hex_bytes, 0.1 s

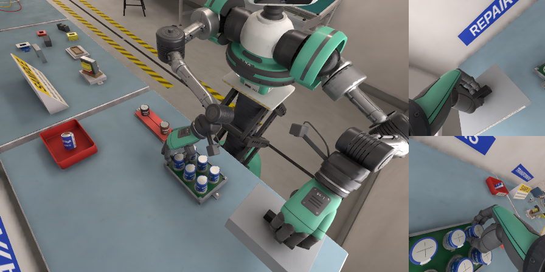R -25 561 392, 0 100 0, -100 0 -1, 27, tips 15 24 124, 25 65 125, 6 67 125, -10 43 56, -22 42 51. L 210 444 158, 0 100 0, 72 0 69, 11, tips 16 -32 124, 21 -58 126, 4 -58 126, -13 -57 122, -28 -54 109. Base. Camera 1453, 8 74 67, 99 -10 0

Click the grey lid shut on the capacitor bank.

800800800800800800B5D7FE7ED801801817801802810801800800800800800800800800800800800800FFF800800800800800800800800800800800800800800800800800800
